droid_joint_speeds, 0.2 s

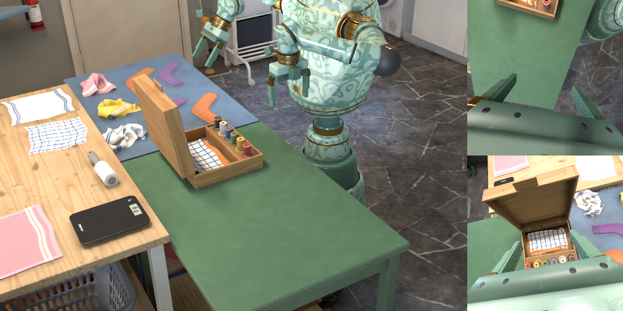R joints 129 14 -111 101 106 -82 113, 527 -20 1191, 59 1 -81, 0 -100 0, 94. L joints 105 69 -82 112 149 -133 4, 405 349 1159, 0 0 -100, -100 0 0, 109. Torso joints 380. Base. Camera 1270 1749 1966, -37 -77 -52, -89 46 -5

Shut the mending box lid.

[-0.03, -0.01, 0.00, -0.06, -0.01, 0.01, -0.04, 0.15, -0.01, -0.01, 0.00, -0.01, -0.01, 0.00, -0.01, 0.01, 0.000, 0.000, 0.000, 0.00]
